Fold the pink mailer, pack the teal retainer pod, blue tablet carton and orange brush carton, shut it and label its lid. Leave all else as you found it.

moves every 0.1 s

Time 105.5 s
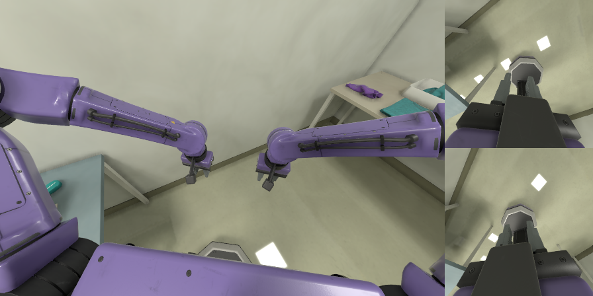C552 R537630312502600505597500475034e596529266 L477630319501600505597500475034e414527292

B528503590
B528503592
B529503593
B529503593
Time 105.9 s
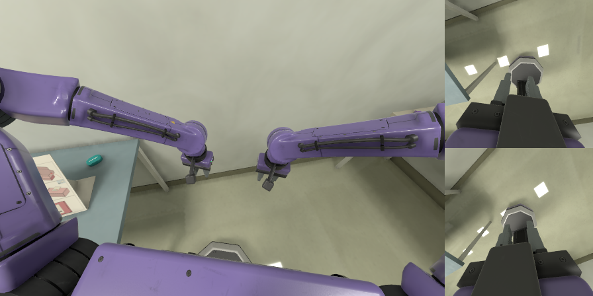C552 R537630312501600505597500475034e596529266 L477630319501600505597500475034e413527293

B529503593
B529503594
B529503594
B529503593
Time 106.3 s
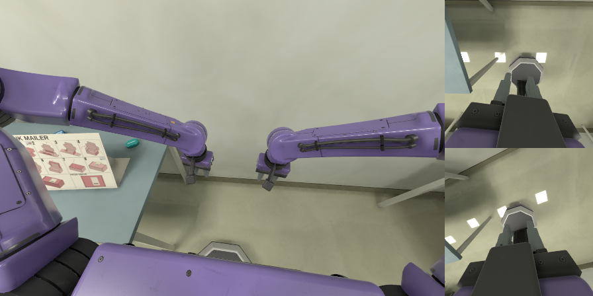C552 R537630312501600505597500475034e596529266 L477630319501600505597500475034e413527293

B529503593
B529503592
B528503592
B528503590
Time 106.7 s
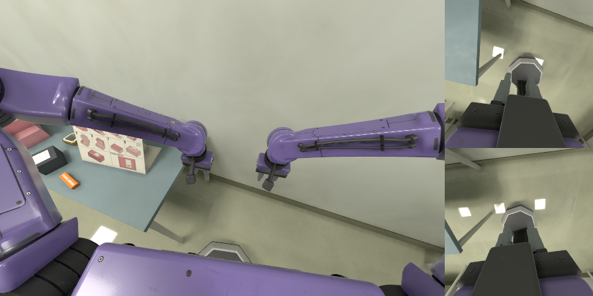C552 R537630312501600505597500475034e596529266 L477630319501600505597500475034e413527292

B527503590
B527503588
B527503586
B526503584
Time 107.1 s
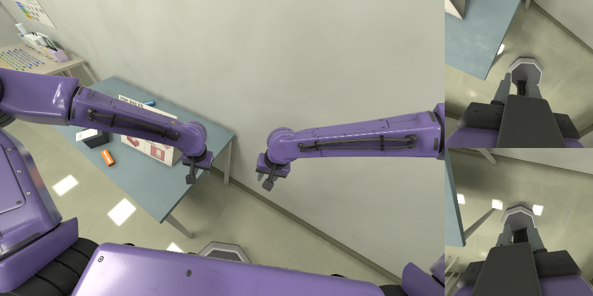C552 R537630312502600505597500475034e596529267 L477630319501600505597500475034e413527292

B525503581
B525503579
B524503577
B523503574
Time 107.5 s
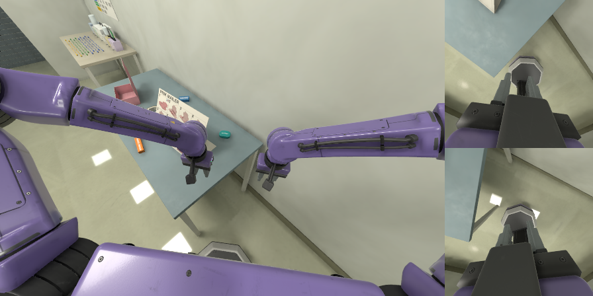C552 R537630312502600505597500475034e596529267 L477630319501600505597500475034e413527292

B522503571
B522503568
B521503564
B520502561
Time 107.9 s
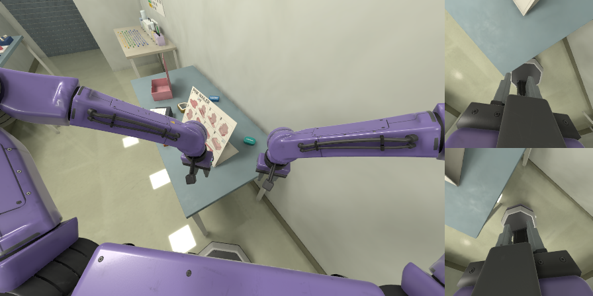C552 R537630312502600505597500475034e596529268 L477630319501600505597500475034e413527292

B519502557
B518502555
B517502552
B515502549
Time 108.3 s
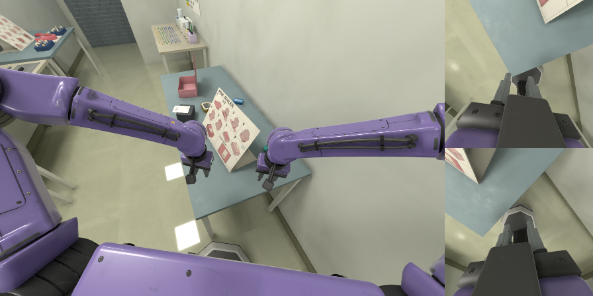C552 R537630312502600505597500475034e596529268 L477630319501600505597500475034e413527292

B514502545
L501500499 B513502542
R501499499 B512502538
L501500500 B511502535
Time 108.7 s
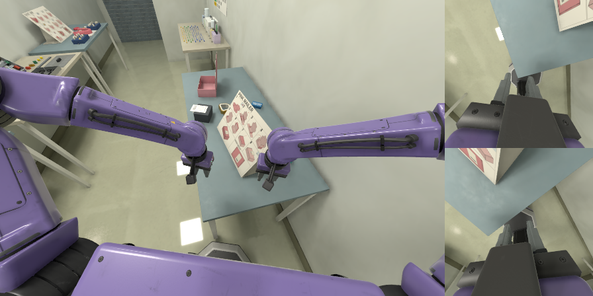C552 R537630312502600505597500475034e595529269 L477630319501600505597500475034e413527292

B510502532
B509502528
B507502524
B506502520
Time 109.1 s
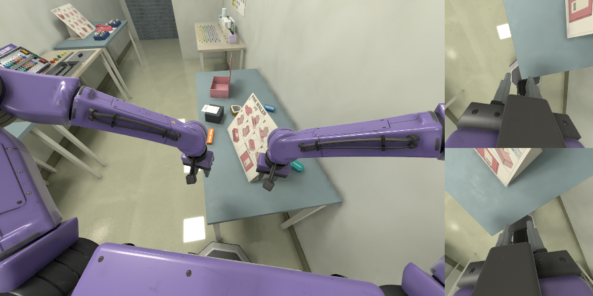C552 R537630312502600505597500475034e595529270 L477630319501600505597500475034e412527291

B505502517
R501500499 L501499499 B503502514
B502502510
B501502507
